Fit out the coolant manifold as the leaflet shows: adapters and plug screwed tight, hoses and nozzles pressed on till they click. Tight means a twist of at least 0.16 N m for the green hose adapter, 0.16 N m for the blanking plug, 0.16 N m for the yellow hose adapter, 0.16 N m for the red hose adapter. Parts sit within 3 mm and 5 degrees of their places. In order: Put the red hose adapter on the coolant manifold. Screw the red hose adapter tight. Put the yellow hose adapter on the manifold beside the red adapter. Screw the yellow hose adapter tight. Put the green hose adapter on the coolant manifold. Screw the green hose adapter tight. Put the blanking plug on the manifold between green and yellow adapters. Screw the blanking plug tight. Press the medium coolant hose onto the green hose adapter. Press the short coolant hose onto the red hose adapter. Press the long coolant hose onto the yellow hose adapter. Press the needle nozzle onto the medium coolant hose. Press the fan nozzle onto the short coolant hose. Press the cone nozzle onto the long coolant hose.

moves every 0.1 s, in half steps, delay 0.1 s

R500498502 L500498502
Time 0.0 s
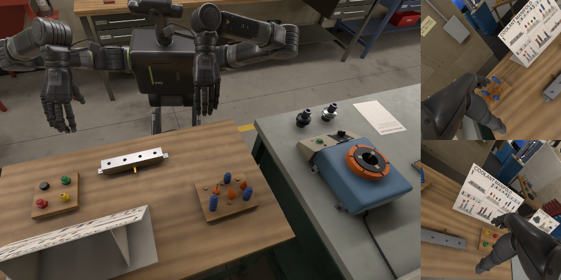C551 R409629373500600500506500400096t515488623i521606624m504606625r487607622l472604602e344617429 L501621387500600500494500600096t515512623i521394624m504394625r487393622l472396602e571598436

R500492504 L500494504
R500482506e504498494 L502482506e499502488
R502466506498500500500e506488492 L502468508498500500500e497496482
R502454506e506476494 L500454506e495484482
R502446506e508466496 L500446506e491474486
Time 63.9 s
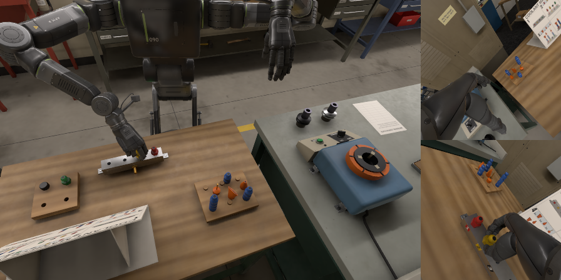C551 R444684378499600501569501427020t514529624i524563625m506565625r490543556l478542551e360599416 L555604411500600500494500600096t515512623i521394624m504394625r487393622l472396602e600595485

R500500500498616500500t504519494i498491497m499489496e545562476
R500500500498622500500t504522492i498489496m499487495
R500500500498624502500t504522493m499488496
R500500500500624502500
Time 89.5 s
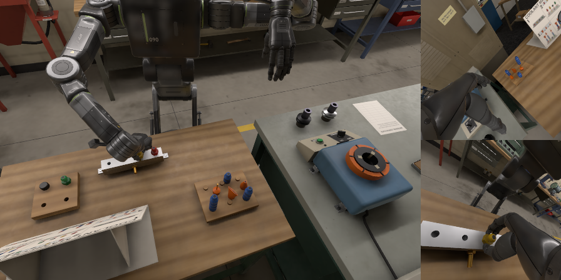C551 R444686377499600501517499599020t517530624i524564625m506564625r490543556l478542551e395618404 L555604411500600500494500600096t515512623i521394624m504394625r487393622l472396602e600595485

R498498500498620498500t500523492i498487496
R498498500500620498500
R498500500500620498500
R498500500500616498500t501520493i498489496
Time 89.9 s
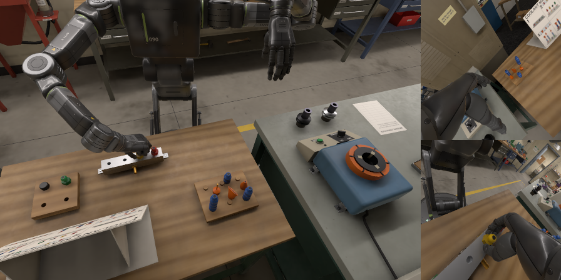C551 R444686377499600500583500556020t516529624i524564625m506564625r490543556l478542551e375620411 L555604411500600500494500600096t515512623i521394624m504394625r487393622l472396602e600595485

R500498500500594498500t500518495i498490497m499492497
R500498498500568498500t501520494i498489497m499491496
R500498498500536498500t501515496i499492498m500493497
Rt502518494i498491497m500492496
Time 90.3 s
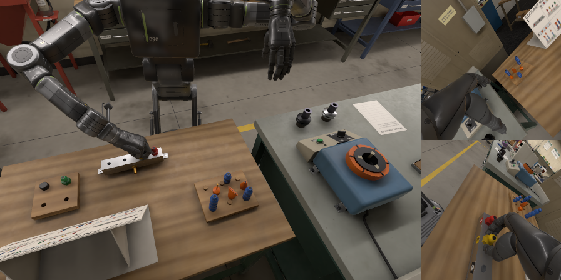C551 R444686378500600500600500501020t515529624i524563625m506564625r490543556l478542551e360618418 L555604411500600500494500600096t515512623i521394624m504394625r487393622l472396602e600595485

Rt502521493m500491496
R500498498500500500500t502523492i498490496m500490496
Ri498489496
Rt503524492
Rt501512497i499494499m499495498
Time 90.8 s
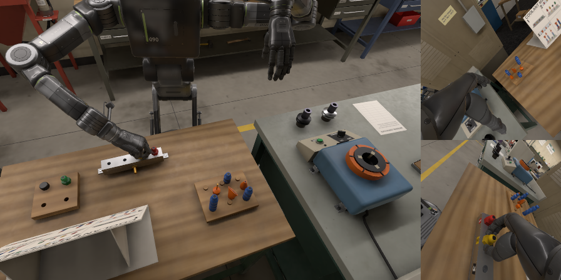C551 R444686378501600500600499498021t514528624i524563625m506564625r490543556l478542551e359617419 L555604411500600500494500600096t515512623i521394624m504394625r487393622l472396602e600595485

Rt500499500i499500500m499500500
R502498498498498500500i500501500m500501500
R500500498498496500500t500499500i500502500m500502500
R500500498500494500500t500499500i500502500m500502500
R498500500500490500500t500499500i500503500m500503500
R498500500500466502500t500496500i500505500m500504500r500498504l500499503
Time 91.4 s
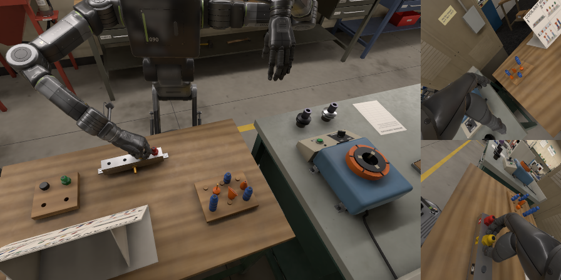C551 R444685378501600500600499500026t515525625i524566625m506567625r490543556l478542551e359617419 L555604411500600500494500600096t515512623i521394624m504394625r487393622l472396602e600595485

R498500500500428502500m500504500
R502500500500398500500i500503500r500498507l501498506
R502498500500384500500t500499500r500500504l501500504
R502498500500382500500i500501500r500500504
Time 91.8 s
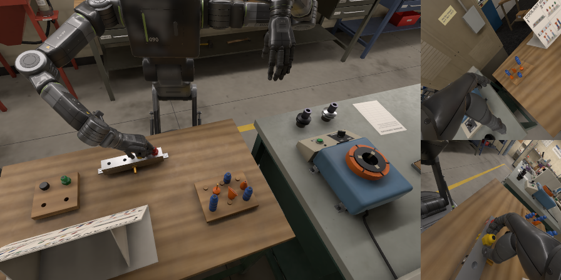C551 R444686377500600499588500548033t515522624i524570625m506569624r490541561l478540555e367620414 L555604411500600500494500600096t515512623i521394624m504394625r487393622l472396602e600595485

R503498504500382500500m501503501l500500502
R500498502500382502500r500500502
R498498502500384502500r500500502
R498496502500384502500l501500501
